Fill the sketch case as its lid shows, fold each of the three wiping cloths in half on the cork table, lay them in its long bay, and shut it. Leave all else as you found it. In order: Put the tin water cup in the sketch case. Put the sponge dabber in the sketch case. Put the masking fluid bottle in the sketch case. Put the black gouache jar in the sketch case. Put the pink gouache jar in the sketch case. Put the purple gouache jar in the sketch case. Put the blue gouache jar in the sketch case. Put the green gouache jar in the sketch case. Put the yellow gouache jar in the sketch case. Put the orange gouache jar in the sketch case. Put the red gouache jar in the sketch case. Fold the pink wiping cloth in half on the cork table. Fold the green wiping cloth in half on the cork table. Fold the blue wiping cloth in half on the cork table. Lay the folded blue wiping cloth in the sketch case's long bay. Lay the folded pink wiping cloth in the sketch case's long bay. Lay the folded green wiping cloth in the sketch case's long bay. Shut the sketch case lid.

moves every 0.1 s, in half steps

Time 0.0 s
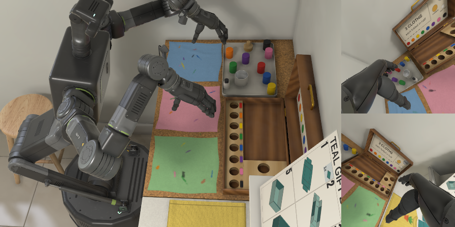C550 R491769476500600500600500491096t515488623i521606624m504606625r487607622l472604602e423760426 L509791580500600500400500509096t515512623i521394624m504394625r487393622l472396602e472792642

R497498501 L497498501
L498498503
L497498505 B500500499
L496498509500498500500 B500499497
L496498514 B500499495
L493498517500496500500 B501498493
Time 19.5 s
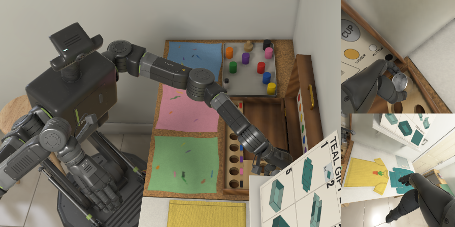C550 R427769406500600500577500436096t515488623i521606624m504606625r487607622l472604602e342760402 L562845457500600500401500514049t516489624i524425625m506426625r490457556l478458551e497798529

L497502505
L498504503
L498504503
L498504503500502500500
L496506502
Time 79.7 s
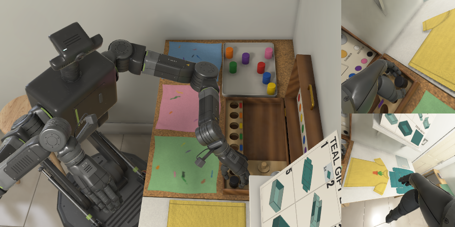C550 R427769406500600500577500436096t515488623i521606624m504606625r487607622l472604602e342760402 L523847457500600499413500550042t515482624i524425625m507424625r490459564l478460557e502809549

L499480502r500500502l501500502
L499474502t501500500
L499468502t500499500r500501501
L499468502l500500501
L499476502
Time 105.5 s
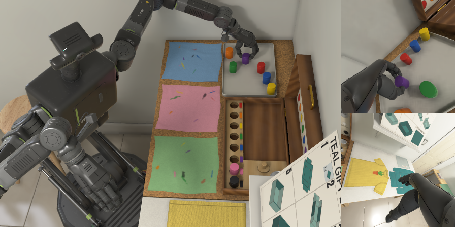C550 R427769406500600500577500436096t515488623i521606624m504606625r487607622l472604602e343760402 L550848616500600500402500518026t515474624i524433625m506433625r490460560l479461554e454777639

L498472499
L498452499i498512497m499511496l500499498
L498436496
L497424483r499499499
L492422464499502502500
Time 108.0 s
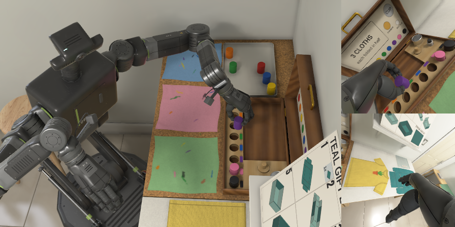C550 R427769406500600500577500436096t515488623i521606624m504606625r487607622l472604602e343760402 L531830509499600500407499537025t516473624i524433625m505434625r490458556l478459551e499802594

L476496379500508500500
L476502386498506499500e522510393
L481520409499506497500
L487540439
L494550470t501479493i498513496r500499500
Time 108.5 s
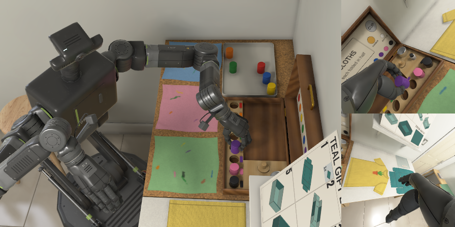C550 R427769406500600500577500436096t515488623i521606624m504606625r487607622l472604602e343760402 L526834485500600500409500542025t516473624i524433625m505434625r490458556l478459551e504806572

L498548489
L499534502
L498522503
hold
hold
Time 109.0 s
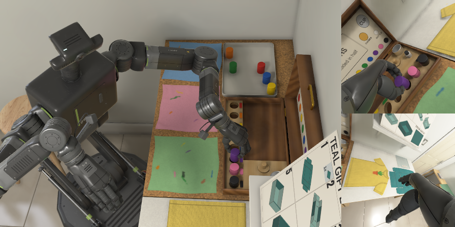C550 R427769406500600500577500436096t515488623i521606624m504606625r487607622l472604602e343760402 L526842483500600500409500542025t515473624i524433625m505434625r490457556l478459551e503810572

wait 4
L501498503
hold
Lt503479494
hold
hold
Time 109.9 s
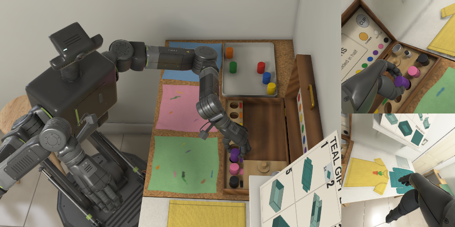C550 R427769406500600500577500436096t515488623i521606624m504606625r487607622l472604602e343760402 L526842483500600500409500542025t515474624i524433625m505434625r490457556l478459551e503810572

L496498502
L495500504
L495502504
hold
L497504501
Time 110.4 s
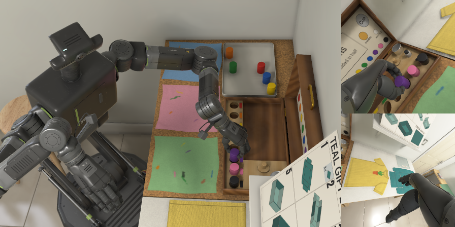C550 R427769406500600500577500436096t515488623i521606624m504606625r487607622l472604602e343760402 L526843484500600500409500542025t515474624i524433625m505434625r490457556l478459551e503810572

L499504502
L499506502
L499506502
L499508502
L499508502
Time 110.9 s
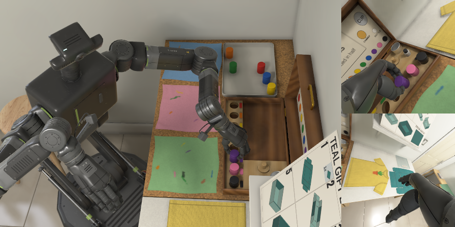C550 R427769406500600500577500436096t515488623i521606624m504606625r487607622l472604602e343760402 L526845484500600500409500542025t515474624i524433625m505434625r490457556l478459551e502811573

L500506500
L499506502
L499508502
L499508502
L499506502
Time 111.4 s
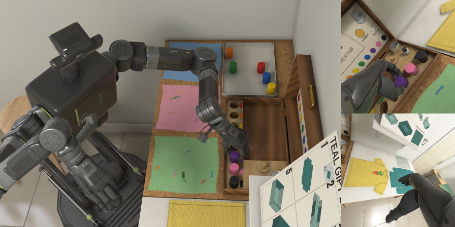C550 R427769406500600500577500436096t515488623i521606624m504606625r487607622l472604602e343760402 L526847484500600500409500542025t515474624i524433625m505434625r490457556l478459551e502812573

L497506501
L497506501
L499508502
L499498502
hold
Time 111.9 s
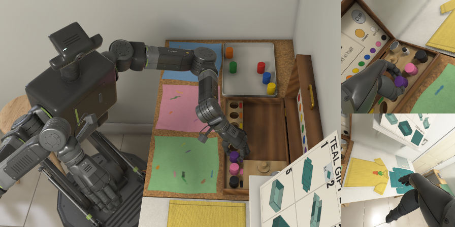C550 R427769406500600500577500436096t515488623i521606624m504606625r487607622l472604602e343760402 L526847484500600500409500542025t515474624i524433625m505434625r490457556l478459551e502812573

hold
L499498502
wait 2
Lt501489497i498507498m501504498
Lt500501500i500501500m500501500
Li500499500m500499500
Lt500501500i500498500m499498500
Lt500501500i500497500m500497500
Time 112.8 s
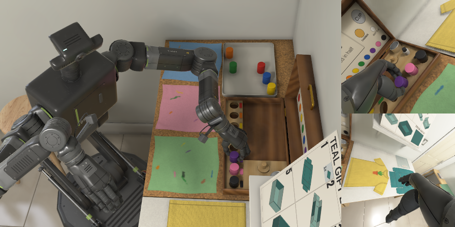C550 R427769406500600500577500436096t515488623i521606624m504606625r487607622l472604602e343760402 L526847484500600500409500542030t515476624i524432625m505432625r490457556l478459551e502812573

Lt500502500i500497500m500497500
Lt500507500i500493500m500493500r500502503l500500502
Lt500506500m501494500r500503504l500501503
Lt500504500m501495500r500502506l501502506
Ll500501503
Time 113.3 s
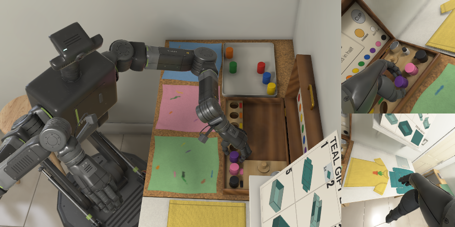C550 R427769406500600500577500436096t515488623i521606624m504606625r487607622l472604602e343760402 L526847484500600500409500542042t515482624i524424625m506425625r490460561l479460555e502812573

Lr500500503
Lr500500502l500500502
L497496501r500500502
L497492501r500500502
L497484501r500500502l500500502
L499476502r500500502
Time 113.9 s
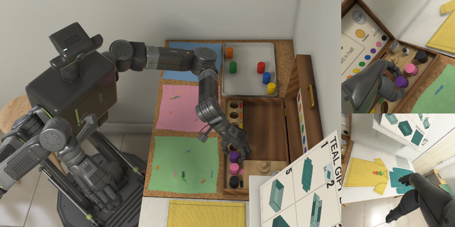C550 R427769406500600500577500436096t515488623i521606624m504606625r487607622l472604602e343760402 L526846484500600500409500542043t515482624i524424625m506424625r490460565l478460558e502812573

L499470502
L499468502
L500472500l501501501
hold
hold
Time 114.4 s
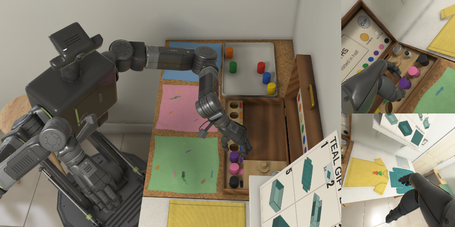C550 R427769406500600500577500436096t515488623i521606624m504606625r487607622l472604602e343760402 L526841483500600500409500542043t515482624i524424625m506424625r490460566l479461560e503810572

hold
L501484506t500503500i500497500m500497500
L502472511m500496500
L509460523t500503500i500497500
L514460538500498500500
L526470562499496502500
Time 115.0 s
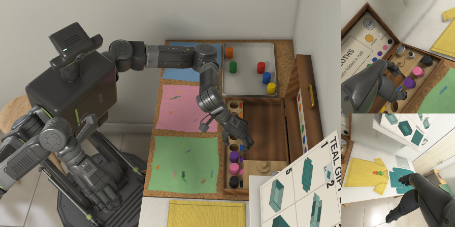C550 R427769406500600500577500436096t515488623i521606624m504606625r487607622l472604602e343760402 L527835487500600500409500542049t515485624i524421625m506421625r490460566l479461560e503807574

L533482584500494500500
L539496597500494500500e482482589
L542498604500494500500
L544498605500494500500
L544498605500494500500
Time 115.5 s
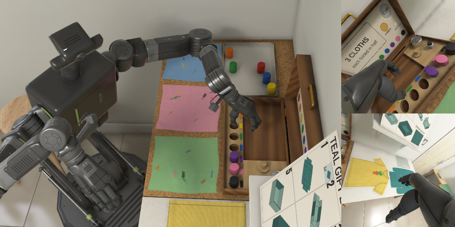C550 R427769406500600500577500436096t515488623i521606624m504606625r487607622l472604602e343760402 L537833509500600500407500537050t515485624i524421625m506421625r490460566l479461560e499803594

L542498604500494500500
L544498605502494501500
L544498605500494500500
L542498604500494500500
L544498605500494500500
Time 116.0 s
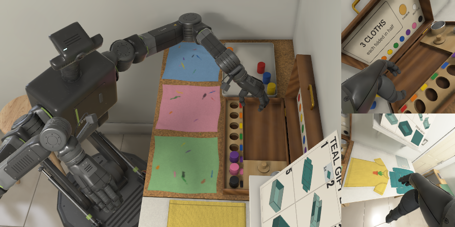C550 R427769406500600500577500436096t515488623i521606624m504606625r487607622l472604602e343760402 L548833533500600500406500533050t515485624i524421625m506421625r490460566l479461560e490797612

L542496604500494500500
L544496605500494500500
L542498604500494500500
L542498604500494500500
L540498603501494498500
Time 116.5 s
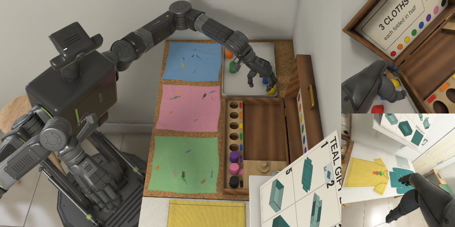C550 R427769406500600500577500436096t515488623i521606624m504606625r487607622l472604602e343760402 L558833558499600500404499528050t515485624i524421625m506421625r490460566l479461560e481791622

L542496604501492498500
L540498600
L536506591500494500500
L529516576
L518530553500496500500
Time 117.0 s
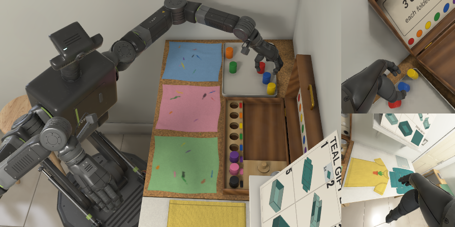C550 R427769406500600500577500436096t515488623i521606624m504606625r487607622l472604602e343760402 L568835580499600500403499524050t515485624i524421625m506421625r490460566l479461560e477787626

L511534531
L504530512
L499518504
hold
L497500501
